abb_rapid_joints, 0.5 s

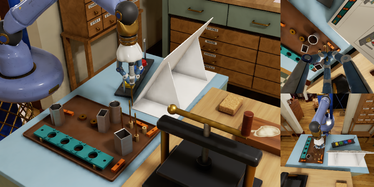R joints -30 46 -45 68 32 77 -24, 619 63 987, 1 0 -100, 98 21 1, 1, tips 0 -9 146, 7 4 146, -7 4 146. Torso joints 505. Base. Camera 1264 -802 1660, -48 68 -56, 83 56 -3
MoveAbsJ [-30.5,46.3,-45.1,68.3,31.9,76.9,-24.1], vmax, fine, tool0;
g_MoveTo 0.6;
Set_thumb [0.0,-8.6,145.9];
Set_index [7.1,3.9,146.4];
Set_middle [-7.0,4.1,146.3];
Set_torso [504.7];
Set_base [0.0,0.0,0.0];

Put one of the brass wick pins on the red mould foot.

MoveAbsJ [-49.7,37.0,-48.1,85.1,28.6,70.9,-15.6], vmax, fine, tool0;
g_MoveTo 0.0;
Set_thumb [0.0,-4.4,143.9];
Set_index [0.4,0.0,142.6];
Set_middle [-0.3,0.9,142.5];
Set_base [0.1,0.0,0.0];
